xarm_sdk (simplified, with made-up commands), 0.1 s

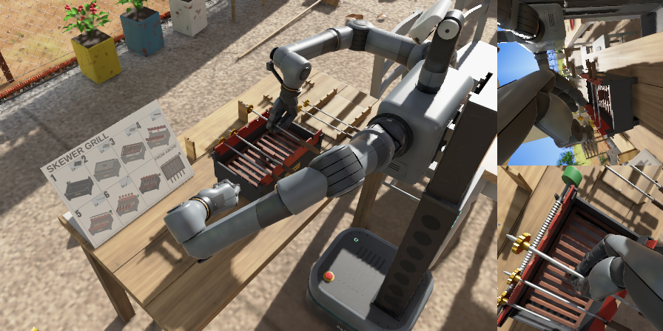R 451 163 203, 19 71 -67, -10 -67 -74, 0, tips 16 44 122, 24 52 124, 6 50 124, -13 47 120. L 359 524 261, 67 -48 -57, 56 83 -4, 34, tips 17 -22 123, 26 -72 125, 6 -72 125, -13 -40 66. Base. Camera -170 1041 1165, 43 -53 -73, -78 -62 -1
right.set_servo_cartesian([451.0, 163.2, 203.4, -132.5, -3.4, -12.2])
right.set_gripper_position(0)
right.move_thumb(16.3, 43.5, 121.9)
right.move_index(23.9, 51.7, 124.2)
right.move_middle(5.6, 50.1, 124.0)
right.move_ring(-12.6, 46.8, 119.8)
left.set_servo_cartesian([359.3, 523.5, 260.8, -176.5, 54.9, 148.7])
left.set_gripper_position(302)
left.move_thumb(16.9, -21.6, 123.4)
left.move_index(25.8, -72.3, 124.6)
left.move_middle(5.6, -72.1, 124.8)
left.move_ring(-13.1, -40.3, 66.2)
base.move(0.0, 0.0, 0.0)

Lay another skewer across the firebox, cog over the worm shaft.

right.set_servo_cartesian([453.8, 185.9, 189.2, -132.4, -3.4, -12.7])
right.move_thumb(18.9, 57.9, 115.8)
right.move_index(23.0, 41.3, 119.8)
right.move_middle(5.6, 46.4, 121.5)
right.move_ring(-12.7, 46.1, 119.5)
left.set_servo_cartesian([359.1, 523.2, 261.1, -176.4, 54.9, 148.7])
left.set_gripper_position(305)
left.move_thumb(17.0, -20.8, 123.2)
left.move_index(26.2, -72.2, 124.7)
left.move_middle(5.6, -72.3, 124.0)
left.move_ring(-13.2, -40.3, 66.3)
